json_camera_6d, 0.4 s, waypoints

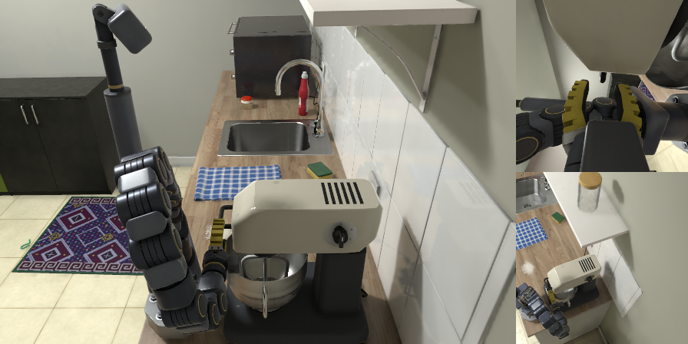R -79 132 804, 2 -52 85, 1 85 52, 39. Camera 819, -2 -85 -52
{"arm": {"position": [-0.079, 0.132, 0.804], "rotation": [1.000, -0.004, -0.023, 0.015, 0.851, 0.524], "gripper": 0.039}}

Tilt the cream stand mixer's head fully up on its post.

{"arm": {"position": [-0.078, 0.115, 0.832], "rotation": [1.000, -0.004, -0.023, 0.016, 0.851, 0.525], "gripper": 0.034}}
